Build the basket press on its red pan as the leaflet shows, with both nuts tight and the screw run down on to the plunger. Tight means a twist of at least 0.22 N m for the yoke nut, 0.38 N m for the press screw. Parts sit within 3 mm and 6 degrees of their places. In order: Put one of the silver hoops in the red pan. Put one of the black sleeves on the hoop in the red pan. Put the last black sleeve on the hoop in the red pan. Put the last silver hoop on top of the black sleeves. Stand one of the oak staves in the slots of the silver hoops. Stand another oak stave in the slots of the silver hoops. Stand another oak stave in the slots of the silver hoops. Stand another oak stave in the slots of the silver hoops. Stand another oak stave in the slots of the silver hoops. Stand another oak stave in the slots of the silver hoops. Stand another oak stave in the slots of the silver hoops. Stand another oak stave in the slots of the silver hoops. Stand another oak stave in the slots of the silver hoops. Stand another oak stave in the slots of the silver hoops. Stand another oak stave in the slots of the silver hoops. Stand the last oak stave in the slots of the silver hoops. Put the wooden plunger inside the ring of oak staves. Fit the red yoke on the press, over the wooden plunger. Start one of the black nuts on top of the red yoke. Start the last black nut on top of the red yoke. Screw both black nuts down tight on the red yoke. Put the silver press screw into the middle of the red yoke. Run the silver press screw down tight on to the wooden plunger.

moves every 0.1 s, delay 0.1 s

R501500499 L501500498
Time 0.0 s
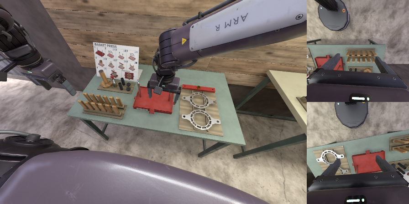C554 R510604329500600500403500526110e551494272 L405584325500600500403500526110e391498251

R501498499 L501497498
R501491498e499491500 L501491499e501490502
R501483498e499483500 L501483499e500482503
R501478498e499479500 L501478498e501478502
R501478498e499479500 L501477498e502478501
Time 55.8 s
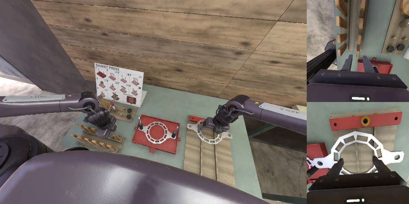C554 R585665313500600500597500474090e618556260 L438660307500600500525500597032e378555283

R473458510
R469460509
R464464508
R458472506e482487522
R453480504e476484526
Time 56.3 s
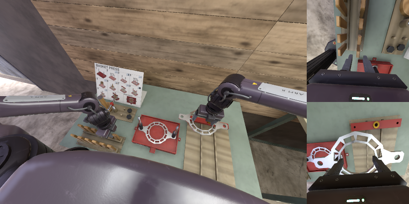C554 R567643319500600500597500474090e613547267 L438660307500600500525500597032e378554283

R450489502e473485527
R449495500e470492527
R449498498e468497526
R449498498e463491525
R448499497e461492523
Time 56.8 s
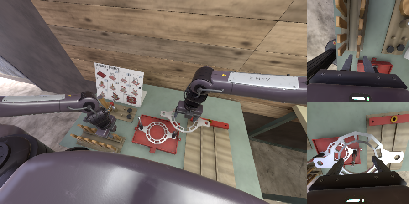C554 R539638320500600500597499474090e598542281 L438659307500600500525500597032e378554283

R449499498e462499520
R451499498e464503517
R454499498e464502514
R461502498
R471505498
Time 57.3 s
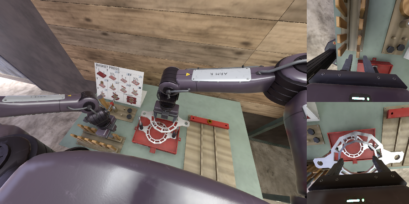C554 R512637319500600500597499474090e577540292 L439659307500600500525500597032e378554283

R484506498
R494507498
R500505499
hold
hold
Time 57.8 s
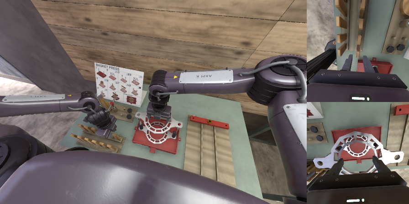C554 R506640319500600500597500474091e569543294 L439659307500600500525500597032e378554283

hold
hold
hold
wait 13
R500503499
R499508499
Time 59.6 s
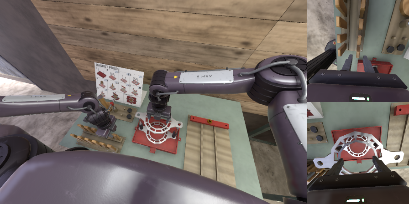C554 R506640319500600500597500474091e569543294 L439659307500600500525500597032e378554283

R500512499
R501514499
R501512499
R501508498
R501504498
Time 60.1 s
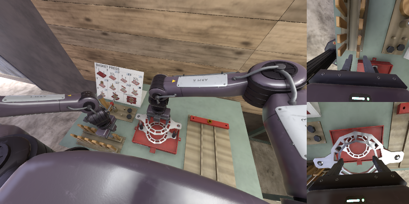C554 R505646319500600500597500474091e568547295 L439659307500600500525500597032e378554283

hold
hold
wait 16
R501503499
R501507499
R501512499
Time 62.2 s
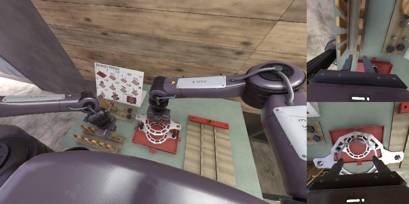C554 R506648319500600500597500474091e568548295 L439659307500600500525500597032e378554283

R501517499
R500523498
R500530499
R501532499
R501530499
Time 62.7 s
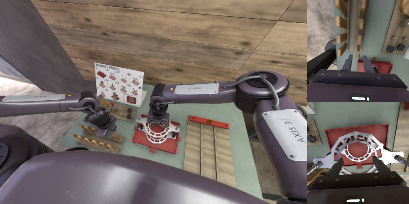C554 R505659320499600500597501475091e566554295 L439659307500600500525500597032e378554284

R501525499
R501520499
R500516499
R501512499
R500509499
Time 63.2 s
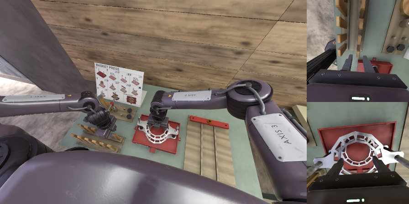C554 R505669320499600500597500475091e564561295 L439659307500600500525500597032e378554284

hold
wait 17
R501507499500500500490
R501507499500500500490
R501507499500500500490
hold
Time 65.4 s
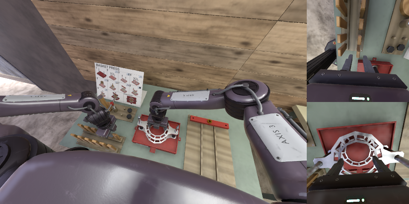C554 R505669320500600500597500475091e563561295 L439659307500600500525500597032e378554284

hold
R500503498500500500485
hold
hold
hold
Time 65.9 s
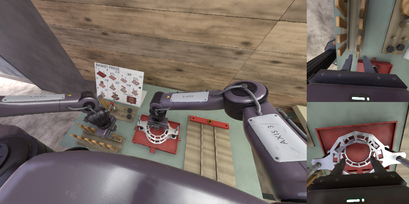C554 R505671319500600500597499475070e562562295 L439659307500600500525500597032e378554283

hold
R501499500
R501493499
R501484499
R501473499e504482502
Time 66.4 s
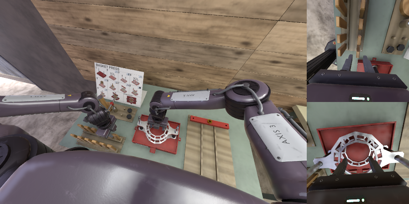C554 R506668319500600500597499475066e563561295 L439659307500600500525500597032e378554283

R505470501500503500500e508479501
R514476505500507500500
R523486510500511500500
R531497515500515500500
R536504517500517501500
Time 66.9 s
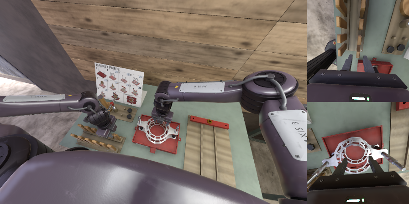C554 R513657323500600500593500463066e570553295 L439659307500600500525500597032e379554284

R538507516500518501500
R538508514500518500500
R538509513500518500500
R538509511500518500500
R539509509500518500500
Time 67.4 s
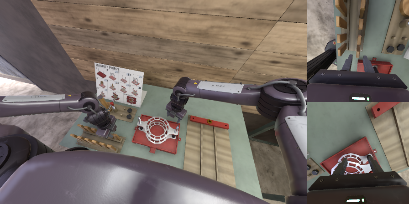C554 R533660332499600500574500433066e582556290 L439659307500600500525500597032e378554283

R540509506500518500500
R541508504500518500500e517501492
R541508503500518500500
R541508503501518499500
R541509502501518499500
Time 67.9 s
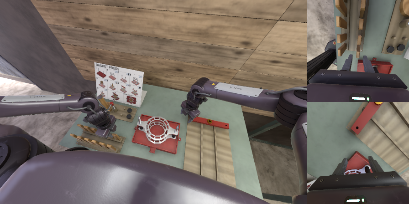C554 R555664335499600499547500412066e593557285 L438659307500600500525500597032e378554283

R542509501500518500500
R542509501500518500500
R541508502500518500500
R541508502500518500500
R541509502500518500500
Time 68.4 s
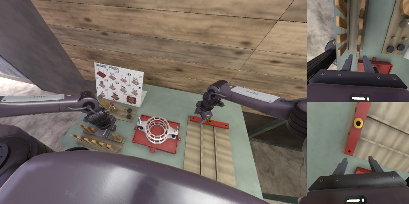C554 R578669337500600499514499401066e601561278 L438659307500600500525500597032e378554283

R541509502501518500500
R539509502501517500500
R536509501500516500500
R529510501500513500500e495506502
R521510501500509499500e492505505
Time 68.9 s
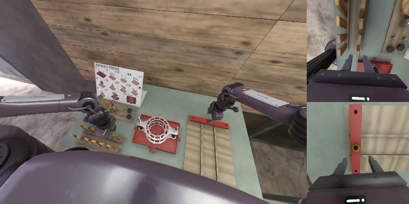C554 R599674338499600500481500402066e604565275 L438659307500600500525500597032e378554283

R511510500500505500500
R505509498500502500500
hold
R500501499
hold
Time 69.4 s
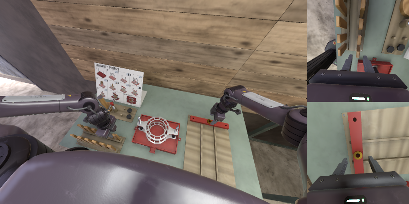C554 R603678339500600500475500403066e602568276 L438659307500600500525500597032e378554283

hold
L500507499500500500497
L500515499
L501523499
L501527499e508505515
L500522499
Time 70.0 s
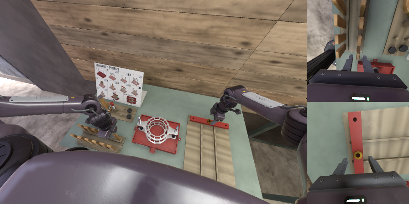C554 R603678339500600500475500403066e602568276 L438665307500600500525500597029e379556286

L500513500
L500507498
L500502499
hold
hold
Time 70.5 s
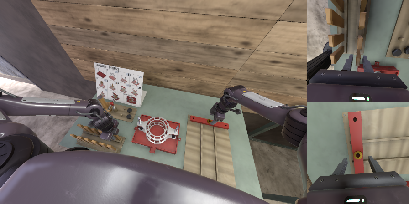C554 R603678339500600500475500403066e602568276 L438672307500600500525500597029e381557289

L500501499501500500471
hold
hold
hold
hold
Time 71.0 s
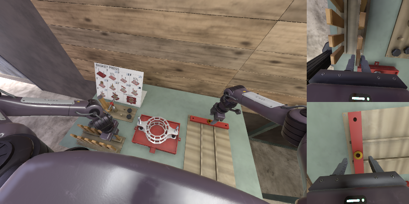C554 R603678339500600500475500403066e602568276 L438672307500600501525499597012e381557288

hold
L500499499
L500494499
L500486499
L500473499
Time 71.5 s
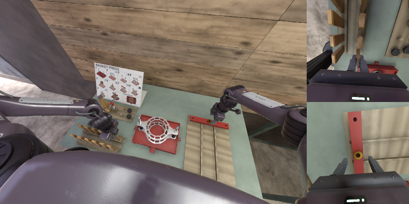C554 R603678339500600500475500403066e602568276 L438670307500600501525499597011e381557288

L502463499500501500500
L509461500499504500500
L518464502499508500500
L529473504500513501500
L538482505500517501500e526495543
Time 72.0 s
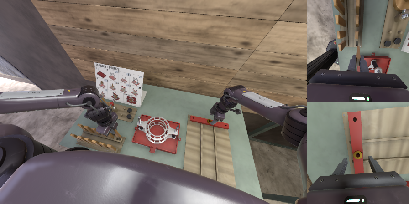C554 R603677339500600500475500403066e602568276 L444650308500600500534500594011e379553285

L542487505500519500500e532496544
L542489505500519500500e535498541
L542490504500518500500e539492540
L541490505500518500500e542486537
L541490505500519499500e544481531
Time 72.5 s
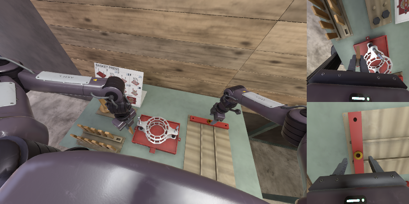C554 R603678339500600500475500403066e602568276 L466643311500600500564500577011e395551306

L541490505500519499500e544480526
L541489506500518500500e544484522
L541489505500518500500e543487518
L541490504500519499500e544483513
L541490505501519499500e544482509
